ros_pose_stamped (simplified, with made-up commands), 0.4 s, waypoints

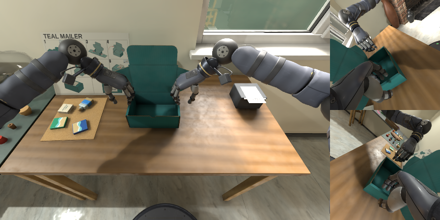R 522 -76 904, 0 0 -100, 0 100 0, 30, tips 14 24 124, 21 69 125, 4 69 125, -13 70 122, -27 72 109. L 524 174 903, 0 0 -100, 0 100 0, 40, tips 15 -20 125, 22 -76 127, 4 -73 126, -12 -67 120, -27 -71 109. Base. Head 0 49. Camera 128 0 1299, 66 0 -75, 0 -100 0
right_pose: {position: {x: 0.5222, y: -0.0761, z: 0.9038}, orientation: {x: 0.000, y: 1.000, z: 0.000, w: 0.001}}
right_gripper: {position: 0.0301}
right_thumb: {thumb_x: 0.0145, thumb_y: 0.0239, thumb_z: 0.1245}
right_index: {index_x: 0.0212, index_y: 0.0689, index_z: 0.1255}
right_middle: {middle_x: 0.0036, middle_y: 0.0691, middle_z: 0.1250}
right_ring: {ring_x: -0.0128, ring_y: 0.0697, ring_z: 0.1218}
right_little: {little_x: -0.0271, little_y: 0.0717, little_z: 0.1095}
left_pose: {position: {x: 0.5235, y: 0.1736, z: 0.9026}, orientation: {x: 0.001, y: 1.000, z: -0.001, w: 0.001}}
left_gripper: {position: 0.0395}
left_thumb: {thumb_x: 0.0149, thumb_y: -0.0196, thumb_z: 0.1254}
left_index: {index_x: 0.0215, index_y: -0.0756, index_z: 0.1271}
left_middle: {middle_x: 0.0038, middle_y: -0.0726, middle_z: 0.1263}
left_ring: {ring_x: -0.0124, ring_y: -0.0666, ring_z: 0.1203}
left_little: {little_x: -0.0268, little_y: -0.0708, little_z: 0.1091}
base: {forward: 0.0000, left: 0.0000, turn_left: 0.000}
head: {pan: 0.000, tilt: 0.851}

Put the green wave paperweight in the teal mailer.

right_pose: {position: {x: 0.5222, y: -0.0761, z: 0.9038}, orientation: {x: 0.003, y: 1.000, z: 0.003, w: 0.000}}
right_gripper: {position: 0.0295}
right_thumb: {thumb_x: 0.0146, thumb_y: 0.0240, thumb_z: 0.1245}
right_index: {index_x: 0.0212, index_y: 0.0690, index_z: 0.1255}
right_middle: {middle_x: 0.0034, middle_y: 0.0692, middle_z: 0.1250}
right_ring: {ring_x: -0.0128, ring_y: 0.0698, ring_z: 0.1217}
right_little: {little_x: -0.0271, little_y: 0.0716, little_z: 0.1095}
left_pose: {position: {x: 0.5235, y: 0.1735, z: 0.9021}, orientation: {x: -0.006, y: 1.000, z: -0.002, w: -0.002}}
left_gripper: {position: 0.0960}
left_thumb: {thumb_x: 0.0149, thumb_y: 0.0123, thumb_z: 0.1234}
left_index: {index_x: 0.0241, index_y: -0.1054, index_z: 0.1241}
left_middle: {middle_x: 0.0060, middle_y: -0.1062, middle_z: 0.1254}
left_ring: {ring_x: -0.0097, ring_y: -0.0402, ring_z: 0.0670}
left_little: {little_x: -0.0219, little_y: -0.0386, little_z: 0.0613}
base: {forward: 0.0003, left: 0.0000, turn_left: 0.001}
